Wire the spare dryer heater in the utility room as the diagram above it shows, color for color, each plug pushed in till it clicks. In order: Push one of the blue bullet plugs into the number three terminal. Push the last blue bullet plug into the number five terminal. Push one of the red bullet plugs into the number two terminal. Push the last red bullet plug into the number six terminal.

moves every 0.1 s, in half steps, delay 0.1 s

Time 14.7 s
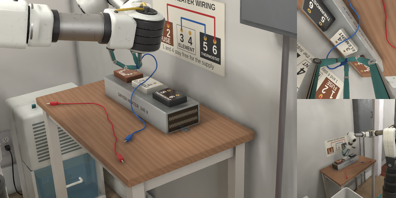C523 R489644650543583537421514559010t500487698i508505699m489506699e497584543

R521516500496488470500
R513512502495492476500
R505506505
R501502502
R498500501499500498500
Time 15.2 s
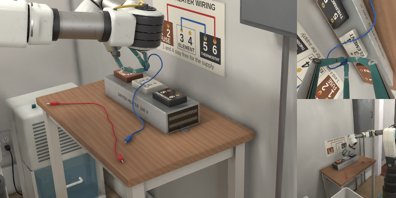C523 R495647650555575538421531553010t500487698i508506699m489506699e497583544

Ri491495496m512493495
R496498501
hold
hold
hold
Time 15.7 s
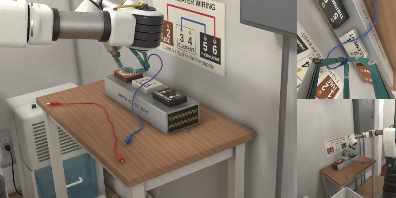C523 R494647650555574538421531553010t500487698i508506699m489506699e497583545

R496498501
hold
hold
hold
R496504499504496491500t499505499i491495497m513494495
R496512499509494481500
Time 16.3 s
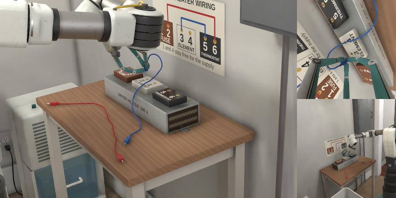C523 R494647650555574538421531553010t500487698i508506699m489506699e497583545

R495518497511492474500
R496520499511494472500
R496518499507496479500
R494516502504496486500
R496512501
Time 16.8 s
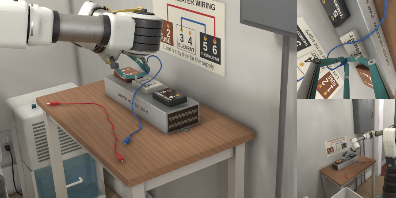C523 R495650651565561546425541552010t500487699i508505700m490506698e496587545

R498514499500500500500
R498510501494500508500
R501506502488500516500
R501500504482500524500t499506498i492496496m511493495
R503496503480502526500
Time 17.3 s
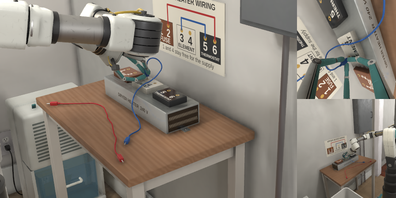C523 R495653650560568542422539549009t500486699i507504699m492506698e496587544

R501496502485502521500t499507498m509492496
hold
R496498501t499510497i491495496m509491496
Rt499512496m511489495
Rt499512496
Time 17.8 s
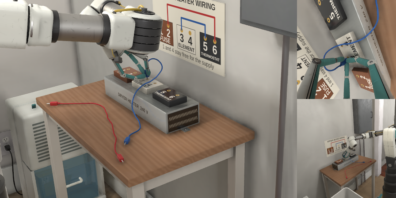C523 R494653650554576537419534548006t500486699i504503697m492506698e496585545

Rt499512496m512488494
Rt499515495i491494496m516485492
R498498501497500505500t499523491i480488490m525479486e502492499
R501498502494500508500t499520492i484490492m521481488
R501498502493500510500t499521492i484490493m523479487
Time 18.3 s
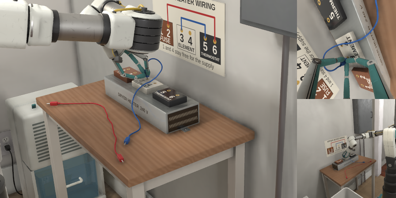C523 R494653650553577537419534547004t500488698i502502696m492506698e496585545

R501502504493500510500t499524490i482489491m528477483
R501506502t499527488i480487490m531475480
R501510502t499528487i479487489m533473478
R500516500t499528488
R500520500t499528488i480488490
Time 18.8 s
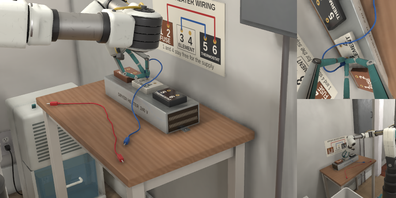C523 R494654650548581534417531546003t500488697i501501696m491506698e496584546

R500524500t499527489i481488491
R501526502t499527489m532472479
R501524502t499527488i483489492m533472478
Rt499527489
Ri473485485m534481482
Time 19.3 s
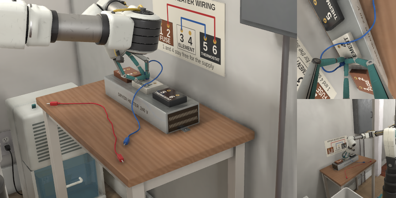C523 R494656650549580534417531546003t500487698i500499695m491504698e496586546

hold
hold
R502510501t500525490i477487487m531483484
R503502503t500522492i480489489m528485486
R503498503t500521492i481490490m527485487
R502494501t500520493i482490491m525486488
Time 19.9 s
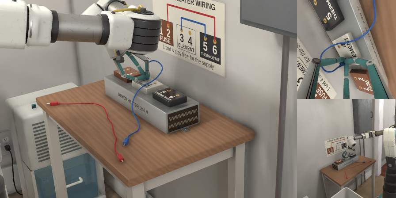C523 R494656650548581534417531546003t500488697i500500695m491505698e496585546

R501494502t500519494i483490492m523486489
Rt500518494i482489491
Rt500517494m522485489
hold
Rt500516494i483489491m521485490
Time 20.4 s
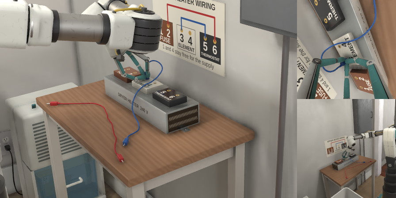C523 R494655650548581533417531546003t500488698i501501696m491506698e496585546

hold
Rt500512496i487492493m516489493
Rt500504499i496497498m506496498
R498498501500500500500t500499500i501500500m499500500
Rt500499500i501501500m499501500
Rt500498499i502501500m499501499
Ri502501500m498501499
Rt500498500i502501500
Ri502501500
Rt500496501i505503501m497502501
R493494498t500491501i514508502m492504501
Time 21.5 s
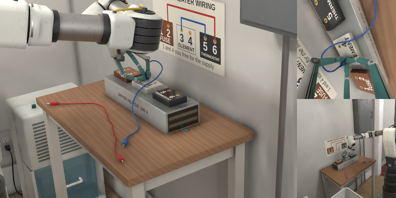C523 R494655650548581533417530546011t500484698i504503696m488508698e496585545

R491488496t500493501i514508502
R485478492t500496501i511506502m494502501
R480472489i509505503
R477462486i506503502
R473458485498500501500i502501500
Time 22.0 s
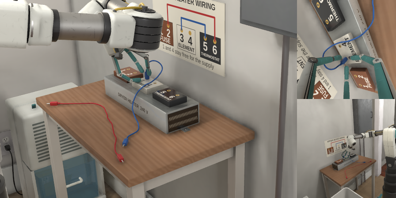C523 R492652649548581533417530546035t500476699i521512700m479512699e497583545

R473458487490498503500
R476464488478494504500i499499500
R478466490469490507500e494460531
R475468486463488509500
R473466479462486511500
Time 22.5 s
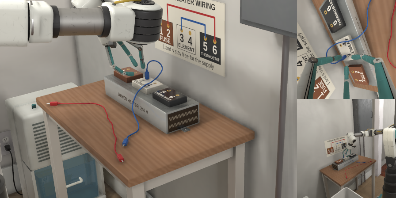C523 R487645645545585526415533540036t500476699i521512700m479512700e496578548

R471470473460484513500
R472474466461484515500
R474480462461484515500
R479488454461484517500e495476512
R481494447461484517500e498466507
